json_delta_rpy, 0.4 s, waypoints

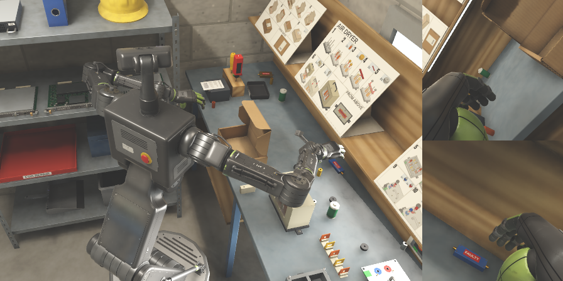R 537 -531 967, 42 -2 -91, 78 -50 38, 64, tips 15 7 124, 21 86 126, 4 87 125, -12 87 122, -28 89 109. L 459 115 972, 44 -11 -89, -59 71 -38, 65, tips 15 -7 124, 21 -87 125, 4 -87 125, -13 -87 122, -27 -89 109. Base. Camera -767 -732 2121, 63 38 -67, 55 -83 4

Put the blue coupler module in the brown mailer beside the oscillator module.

{"right": {"position": {"x": 34.4, "y": -9.3, "z": -25.1}, "rotation": {"roll": -6.5, "pitch": 3.0, "yaw": -6.1}, "thumb": {"thumb_x": 0.1, "thumb_y": -0.8, "thumb_z": 0.0}, "index": {"index_x": 0.0, "index_y": -0.1, "index_z": 0.0}, "middle": {"middle_x": 0.0, "middle_y": -0.1, "middle_z": 0.0}, "ring": {"ring_x": 0.0, "ring_y": 0.6, "ring_z": -0.1}, "little": {"little_x": 0.1, "little_y": 0.0, "little_z": 0.0}}, "left": {"position": {"x": 0.5, "y": -0.2, "z": -0.3}, "rotation": {"roll": -0.1, "pitch": 0.0, "yaw": 0.0}, "thumb": {"thumb_x": 0.4, "thumb_y": 0.4, "thumb_z": 0.0}, "index": {"index_x": 0.5, "index_y": 0.2, "index_z": 0.3}, "middle": {"middle_x": 0.0, "middle_y": 0.7, "middle_z": 0.0}, "ring": {"ring_x": 0.0, "ring_y": -0.2, "ring_z": 0.0}, "little": {"little_x": 0.0, "little_y": -0.3, "little_z": 0.2}}, "base": {"forward": 0.1, "left": -0.1, "turn_left": 0.0}}
